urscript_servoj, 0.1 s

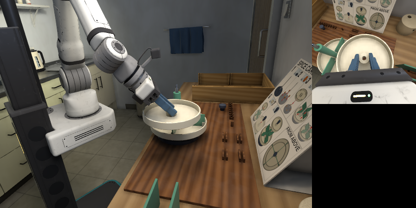R joints 95 14 126 69 37 64, 147 -484 194, 54 -39 -75, -59 -81 1, 29. Torso joints 469. Base. Camera -226 -860 428, 60 71 -38, 74 -67 -8
servoj([1.6540, 0.2369, 2.2037, 1.2076, 0.6541, 1.1242])
rq_move(187)
set_torso([0.469])
set_base([0.000, 0.000, 0.0000])

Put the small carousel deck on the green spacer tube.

servoj([1.5947, 0.1366, 2.1951, 1.0702, 0.7278, 1.2591])
rq_move(254)
set_base([0.000, 0.000, -0.0002])
